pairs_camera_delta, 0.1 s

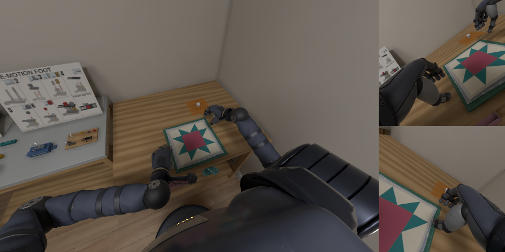R 113 -40 734, -24 46 86, -38 -86 35, 44, tips 15 18 124, 21 76 126, 4 76 125, -13 76 122, -28 79 109. L -84 144 564, 5 30 95, 19 93 -30, 40, tips 15 -19 125, 21 -75 125, 4 -74 125, -13 -75 122, -27 -77 110. Base. Camera 1405, 0 -63 -78

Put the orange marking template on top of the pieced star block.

R: position x=-12 y=-39 z=+36 rotation rx=-1.1 ry=+3.0 rz=-1.1 thumb thumb_x=+0 thumb_y=+0 thumb_z=+0 index index_x=+0 index_y=+0 index_z=+0 middle middle_x=+0 middle_y=+0 middle_z=+0 ring ring_x=+0 ring_y=-1 ring_z=+0 little little_x=+0 little_y=+0 little_z=+0 | L: position x=-22 y=+0 z=-2 rotation rx=-1.3 ry=-0.2 rz=+2.1 grip=-1 thumb thumb_x=+0 thumb_y=+0 thumb_z=+0 middle middle_x=+0 middle_y=+0 middle_z=+0 ring ring_x=+0 ring_y=+0 ring_z=-1 little little_x=+0 little_y=+0 little_z=+0 | base forward=+0 left=+0 turn_left=+0.0
